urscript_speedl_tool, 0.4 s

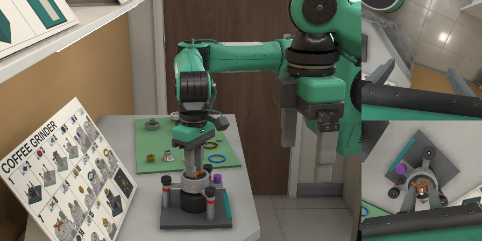R 22 462 931, 0 100 0, -62 0 -78, 24. L 171 256 556, 0 100 0, 13 0 -99, 110. Camera 1457, -1 34 94, 100 3 0

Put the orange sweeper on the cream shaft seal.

speedl(in_tool([0.000, 0.000, 0.024, 0.00, 0.00, 0.00]), a=5) # right
rq_move(211) # right
speedl(in_tool([0.000, 0.000, 0.000, 0.00, 0.00, 0.00]), a=5) # left
rq_move(0) # left
